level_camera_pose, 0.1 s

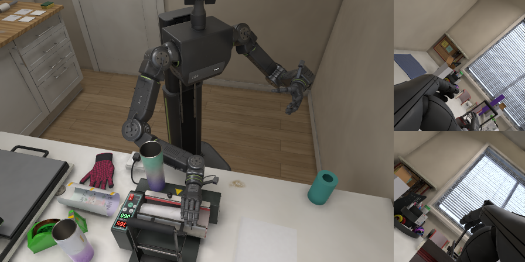R -10 819 421, -6 60 -80, -6 -80 -60, 81, tips 16 -9 104, 18 90 104, 3 89 106, -11 90 102, -24 87 86. L 311 599 786, -93 1 -36, -36 -9 93, 81, tips 13 10 103, 18 -89 104, 3 -89 105, -11 -90 102, -24 -88 86. Camera 994, 0 70 72, 100 0 0
R498705355494560420494420440081t500500500i500500500m500500500r500500500l500500500 L578650447407501464464491593081t500500500i500500500m500500500r500500500l500500500

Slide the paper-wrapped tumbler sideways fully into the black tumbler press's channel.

R497705355494560420495420440081t487497498l499501499 L578650447407502464464491593081
